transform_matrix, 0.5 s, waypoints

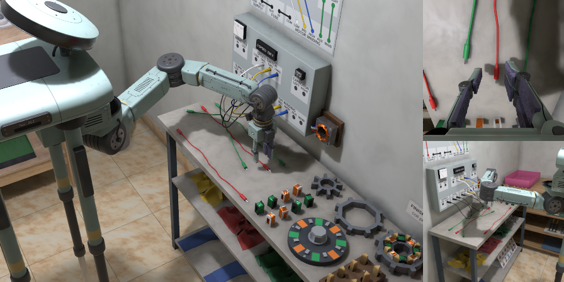R 721 -181 56, 7 1 -100, 100 2 7, 40. Base. Camera -186 -1264 1223, 42 66 -62, 85 -53 1
matrix: -0.018 0.998 0.068 0.721 1.000 0.018 0.008 -0.181 0.007 0.068 -0.998 0.056; gripper: 0.040
base: 0.000 0.000 0.000

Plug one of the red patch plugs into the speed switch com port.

matrix: 0.008 0.998 0.063 0.729 1.000 -0.008 0.000 -0.182 0.000 0.063 -0.998 0.053
